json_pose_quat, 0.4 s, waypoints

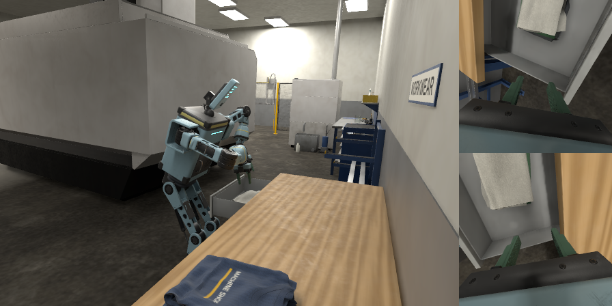R 367 -5 862, 19 0 -98, 98 0 19, 62. L 250 448 815, 48 1 -88, -88 0 -48, 49. Base. Camera 988 -1770 1449, -38 90 -20, 92 39 2
{"right": {"position": [0.367, -0.005, 0.862], "rotation": [0.070, 0.704, 0.704, 0.068], "gripper": 0.062}, "left": {"position": [0.250, 0.448, 0.815], "rotation": [0.176, -0.686, 0.685, -0.172], "gripper": 0.049}, "base": [0.000, 0.000, 0.000]}

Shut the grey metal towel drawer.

{"right": {"position": [0.394, -0.084, 0.890]}, "left": {"position": [0.156, 0.453, 0.809], "rotation": [0.243, -0.662, 0.666, -0.244], "gripper": 0.046}}
